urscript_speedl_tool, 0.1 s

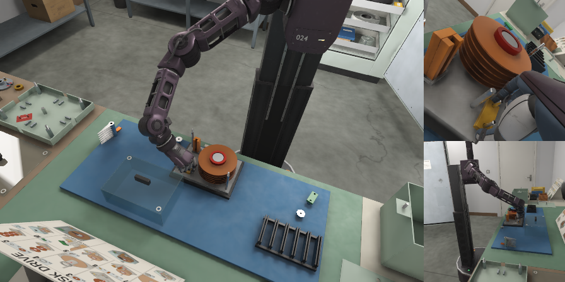R -53 753 548, 2 100 1, 92 -1 -38, 25, tips 13 14 104, 13 66 105, 5 38 53, -8 35 47, -18 35 43. Base. Camera 799, 4 74 67, 100 -5 0

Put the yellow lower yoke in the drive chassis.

speedl(in_tool([0.000, 0.000, 0.000, 0.00, 0.00, 0.00]), a=5)
rq_move(176)
set_thumb([0.000, -0.040, 0.005])
set_index([-0.005, 0.042, 0.005])
set_middle([0.000, 0.000, 0.000])
set_ring([0.000, 0.000, 0.000])
set_little([0.000, 0.000, 0.000])
set_base([0.000, 0.000, 0.00])
